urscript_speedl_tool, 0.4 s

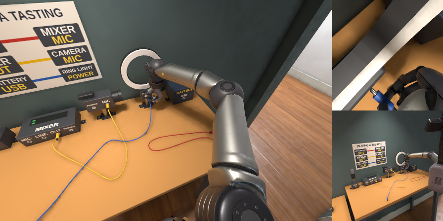R -93 474 526, -69 71 -13, 68 69 24, 0, tips 15 29 90, 16 47 91, 5 38 53, -9 37 47. Base. Head -38 46. Camera 549, 0 72 70, 100 0 0

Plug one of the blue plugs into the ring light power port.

speedl(in_tool([0.024, -0.002, 0.004, 0.00, 0.00, 0.00]), a=5)
rq_move(255)
set_thumb([0.000, 0.000, 0.000])
set_index([0.000, 0.000, 0.000])
set_middle([0.000, 0.000, 0.000])
set_ring([0.000, 0.000, 0.000])
set_base([0.000, 0.000, 0.000])
set_head([0.00, 0.00])
